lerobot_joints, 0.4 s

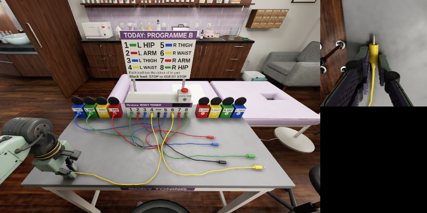R joints -119 101 84 121 -101 -89 -92, 445 351 21, 0 3 -100, 100 -2 0, 12. Torso joints 591. Base. Head 0 39. Camera 242 0 512, 78 0 -63, 0 -100 0
{"j1.pos": -119.4, "j2.pos": 101.4, "j3.pos": 83.9, "j4.pos": 121.4, "j5.pos": -100.9, "j6.pos": -89.3, "j7.pos": -91.5, "grip.pos": 10, "t1.pos": 591.2, "forward.pos": 0.0, "left.pos": 0.0, "turn_left.pos": 0.0, "pan.pos": -0.1, "tilt.pos": 39.0}

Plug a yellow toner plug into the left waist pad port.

{"j1.pos": -119.2, "j2.pos": 102.0, "j3.pos": 81.7, "j4.pos": 120.6, "j5.pos": -102.5, "j6.pos": -90.9, "j7.pos": -88.6, "grip.pos": 0, "t1.pos": 591.3, "forward.pos": 0.2, "left.pos": 0.0, "turn_left.pos": 0.0, "pan.pos": -0.1, "tilt.pos": 39.0}
